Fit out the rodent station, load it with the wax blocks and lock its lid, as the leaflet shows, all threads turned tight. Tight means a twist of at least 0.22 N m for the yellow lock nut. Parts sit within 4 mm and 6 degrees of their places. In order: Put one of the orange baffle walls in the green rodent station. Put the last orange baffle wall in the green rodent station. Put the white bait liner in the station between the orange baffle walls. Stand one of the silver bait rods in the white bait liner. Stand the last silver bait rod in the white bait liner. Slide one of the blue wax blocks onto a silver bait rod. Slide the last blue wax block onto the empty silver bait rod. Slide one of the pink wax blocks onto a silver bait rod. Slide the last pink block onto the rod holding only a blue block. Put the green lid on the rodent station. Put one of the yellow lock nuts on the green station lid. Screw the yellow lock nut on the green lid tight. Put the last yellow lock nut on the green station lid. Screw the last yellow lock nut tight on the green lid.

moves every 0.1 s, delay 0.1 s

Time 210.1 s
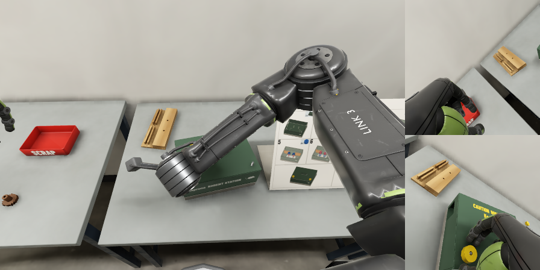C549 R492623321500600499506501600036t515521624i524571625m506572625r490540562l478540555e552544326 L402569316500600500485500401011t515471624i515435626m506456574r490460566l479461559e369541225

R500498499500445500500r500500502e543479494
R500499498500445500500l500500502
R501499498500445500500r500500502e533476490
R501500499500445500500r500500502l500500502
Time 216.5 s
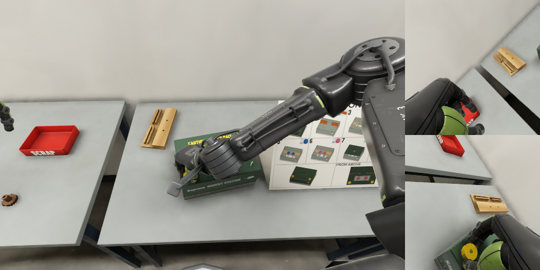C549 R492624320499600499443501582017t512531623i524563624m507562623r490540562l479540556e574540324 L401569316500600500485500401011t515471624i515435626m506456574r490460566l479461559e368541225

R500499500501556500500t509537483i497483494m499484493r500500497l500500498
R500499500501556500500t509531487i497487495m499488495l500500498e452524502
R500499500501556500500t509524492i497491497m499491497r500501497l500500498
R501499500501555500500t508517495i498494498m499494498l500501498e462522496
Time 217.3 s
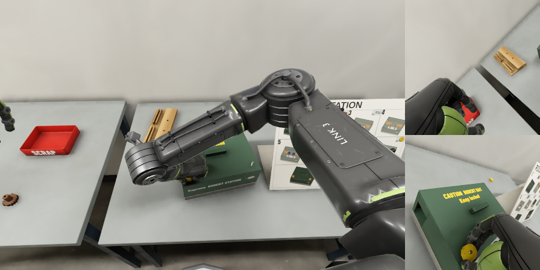C549 R492624321500600499575500566019t514528624i524563625m506562624r490541557l478541552e543554325 L402569316500600500485500401011t515471624i515435626m506456574r490460566l479461559e369541226

Rt506525491i498489496m500491496r499501499
hold
Rt502512497i499495499m500496499
R501499501501498500500t500499500i500501500m500501500r501499501
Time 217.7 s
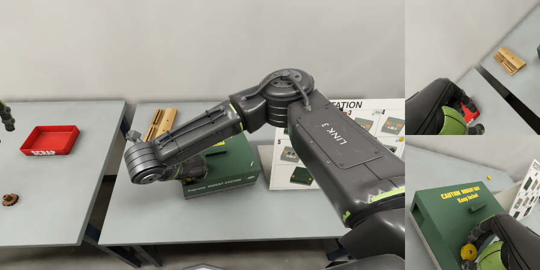C549 R492624321500600500576500565018t514529624i523563624m506561624r490542556l478542551e542554325 L402569316500600500485500401011t515471624i515435626m506456574r490460566l479461559e369541226

R501498501501491500500t500497500i500503500m500503500
R500497501500481500500t500496500i500505500m500505500
R500497500500467500500t501495500i500507501m500509501r500499502l500499501e512480503
R500497499500454500500i500505501r500499506l501498505
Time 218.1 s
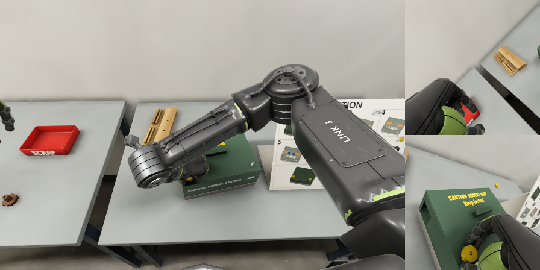C549 R492623321500600500562500579026t514525624i523567625m506565624r491541557l478542551e544552325 L402569316500600500485500401011t515471624i515435626m506456574r490460566l479461559e369541225

R500498499500447500500l500499504
R501499499500446500500t501500500l500499503e537476501
R501499499500446499500r499500502l500500502
R500499500500445499500r499500502e542478495
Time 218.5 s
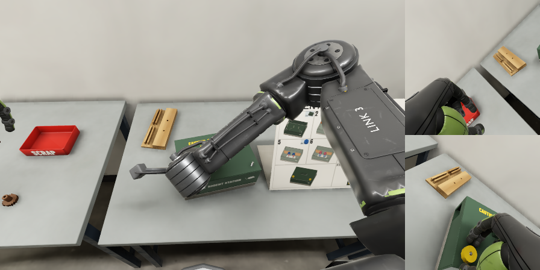C549 R492623321499600500490500599034t515522624i523571626m506571625r491540563l478540555e555542326 L402569316500600500485500401011t515471624i515435626m506456574r490460566l479461559e369541225

R500499500500445500500r500500502l500500502e542479492
R501499499500445500500r500500502e535477490
R501500499500445500500i500501500l500500502
R501501500499446500500
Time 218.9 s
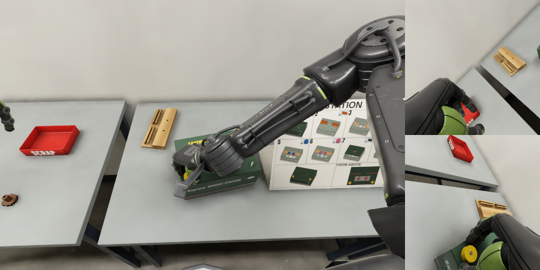C549 R491623320501600500420501560034t515522624i523571626m506571625r490540565l478540558e572532323 L402569316500600500485500401011t515471624i515435626m506456574r490460566l479461559e369541225

R501500501499462501500e493476495
R500498502500484501500
hold
Rl501499501
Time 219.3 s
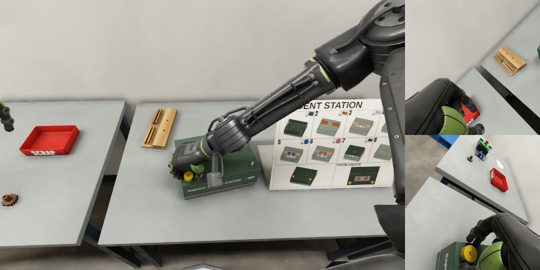C549 R492623320500600499402500520034t515522624i523572626m506571625r490540566l478540559e572523321 L402569316500600500485500401011t515471624i515435626m506456574r490460566l479461559e369541225

hold
hold
R501500499t500504500i500494500m500495500
R501500498500502500500
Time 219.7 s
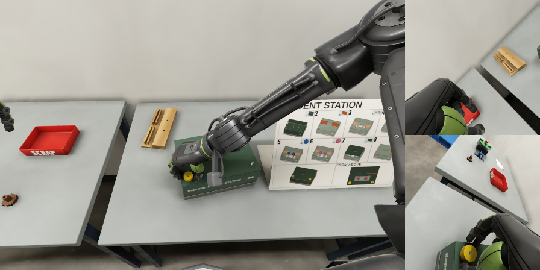C549 R492623320500600499402500520034t515522624i523572626m506571625r490540566l479539560e572523321 L402569316500600500485500401011t515471624i515435626m506456574r490460566l479461559e369541225

R501500498500504500500t500504500i500494500m500495500
R501499499500505500500t500499500i500495500m500495500
R501499499500511501500t501511497i500494498m500496498l500500499
R501500499500520501500t504534487i498484494m499486493r500501498l500500498
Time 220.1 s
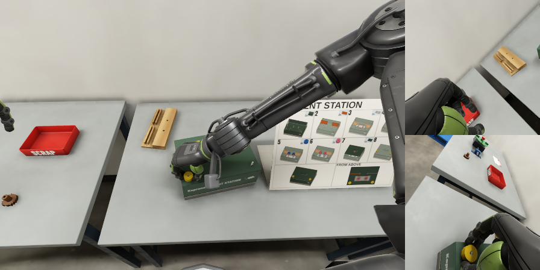C549 R491623320500600499404500527024t515524624i523564626m506564625r490540566l479539560e573525321 L402569316500600500485500401011t515471624i515435626m506456574r490460566l479461559e369541225

R502500499500534500500t506546478i497479491m499481490r500500497l501500497e510532505
R501499500500546500500t507542478r500500497
R501499501501552500500t507544476i497478490m499479489r500500497l501501497e476532509
R501499501501554500500r500500497e463525510
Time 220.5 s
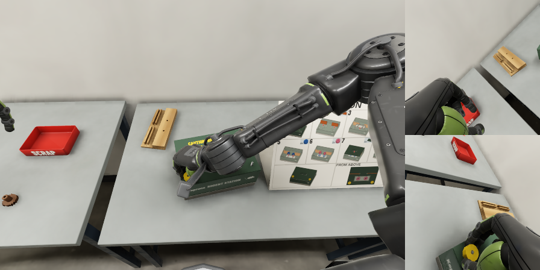C549 R491624320500600499431501573017t515530623i524561624m505563624r490540563l479539557e576538323 L402569316500600500485500401011t515471624i515435626m506456574r490460566l479461559e369541225

R501499502501555500500t505538480i495481492m502481491r500500497l500500498e454522508
R500499502501555501500t506531485i492486494m505491496r500500497l500500498
R501499502501555500500t506525490i493489495m505494497l500500498e456524501
R501499501500555500500t505517495i496491497m503496499r500501497l500501498
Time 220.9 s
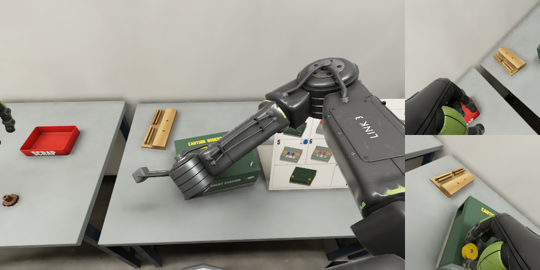C549 R492624320498600499505501600015t514531623i526562625m504560623r490540559l479540554e560549327 L402570316500600500485500401011t515471624i515435626m506456574r490460566l479461559e369541225

R501499501500555500500t504512496i496493497m502498499l500501498e463518496
R502499501500553500500t503511497i497493498m501498500e464499496
R502499501500535499500t503511497r500501499l500501499e476489498
R502499501500514499500t504519494i497488496m501495498r499502499
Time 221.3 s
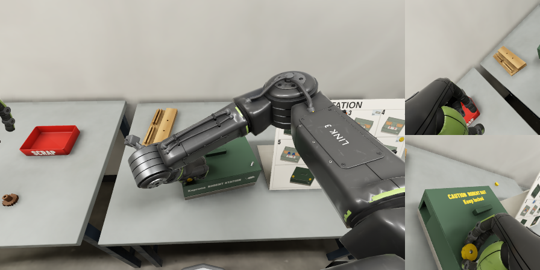C549 R492624320499600500573501569019t514529623i524563625m505562624r490541557l478541551e545555325 L402569316500600500485500401011t515471624i515435626m506456574r490460566l479461559e369541225

Rt505527490i497485495m500491496
Rt506530488i497483494m500489495
Rt505526491i497486495m500491496
R502499500500499500500t502510498i499495499m500497499
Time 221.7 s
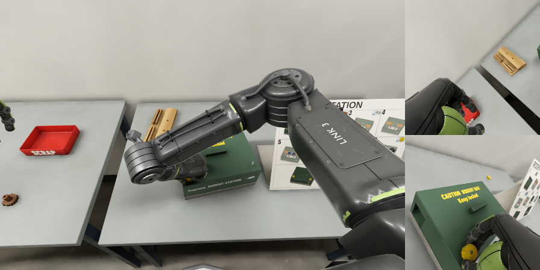C549 R492624321500600500576500565017t514529623i524562625m505561623r490542556l478541551e542554325 L402569316500600500485500401011t515471624i515435626m506456574r490460566l479461559e369541226

R501499500500497500500t500499500i500502500m500502500
R501497501500489500500t500497500i500504500m500504500
R501496501500478500500t500495500i500505500m500506500
R501497500500464500500t500495500i499507500m501507501r500499502l501498502
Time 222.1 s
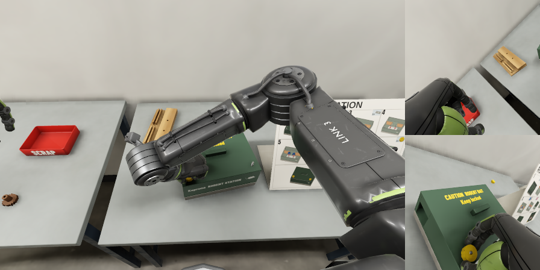C549 R492623321499600500569500573024t514526624i524565625m505564624r490542556l478541551e543553325 L402569316500600500485500401011t515471624i515435626m506456574r490460566l479461559e369541225

R501498499500453499500t500495500m501506501r500498506l501498505e521477503
R500499499501447500500t501498500m501504501r500498506l501498505
R500499499500445500500r500500503l500499503e536475500
R501499499500445500500r500500502l500500502
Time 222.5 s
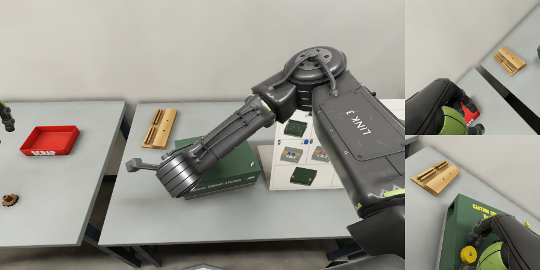C549 R492623321499600500506500600035t515521624i524571625m506571625r490540562l479539556e552545326 L402569316500600500485500401011t515471624i515435626m506456574r490460566l479461559e369541225

R501498499500445500500r500500502l500500502e544478494
R500499499500445500500
R500499499500445500500r500500502l501500502e532475490
R501501499500445500500r500500502
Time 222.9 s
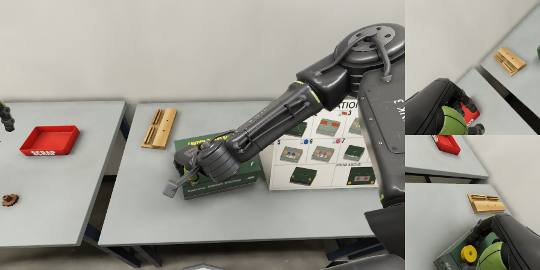C549 R491623320500600499431500572035t515521624i524571625m506571625r490540564l478539558e570535324 L402569316500600500485500401011t515471624i515435626m506456574r490460566l479461559e369541225

R501501500500448500500r500500502e500469493
R500500501500466501500
R500498501500487501500
R501499500
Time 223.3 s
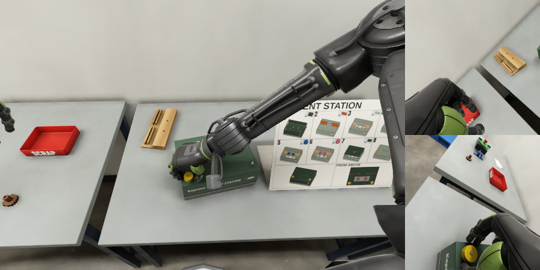C549 R492624320500600500402500520035t515521624i524571625m506571625r490540566l479539559e572524321 L402570316500600500485500401011t515471624i515435626m506456574r490460566l479461559e369541225

hold
Rt500504500i500496500m500496500e501503500
R501500500500502500500t500510500i500491500
Ri500496500m500496500
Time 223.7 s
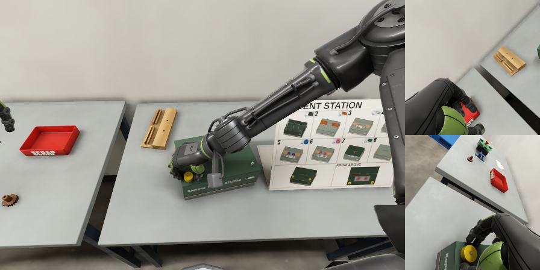C549 R492624320500600500402500520031t515523624i524569625m506569625r490540566l479539559e572523321 L402569316500600500485500401011t515471624i515435626m506456574r490460566l479461559e369541225

R501499500500503500500t500499500i500496500m500496500
R501499500500505500500t500497500i500498500m500496500
R501500500500511501500t501507498m500498499
R501500499500519501500t503532489i498487496m499488495r500500498l500501498
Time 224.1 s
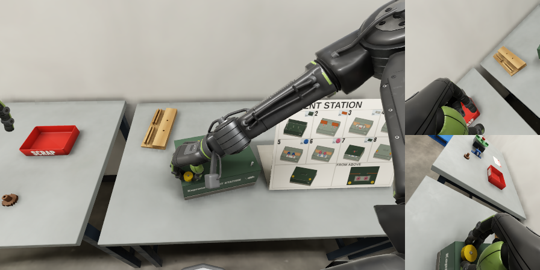C549 R491623320500600500403500526024t515525624i524564625m506564625r490540566l479539559e573525321 L402569316500600500485500401011t515471624i515435626m506456574r490460566l479461559e369541225

R502500499500532500500t507550473i497477489m499479488r500500497l500500497e508533504
R501500499500545500500t510553467i496473487m499478487e494535507
R500499499500552501500t510550470m497477488r500500497l501501498
R500499499500554501500t512544476i493479491m496479490r500500497l501501498e465525510
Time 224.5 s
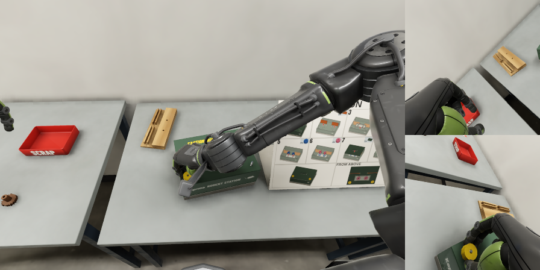C549 R491623320500600499430501571015t510531623i525561624m507562623r490540563l479539557e576537323 L402569316500600500485500401011t515471624i515435626m506456574r490460566l479461559e368541225

R500499501501555500500t513538482i496481493m499483493l501501498
R501499500501556500500t513532486i498485494m498486494r500500497l500500498e450524505
R501499500501556500500t511526490i500489496m498491496l500500498
R501500500500555500500t509518495i499492498m499495498r500501497l500500498e459526498
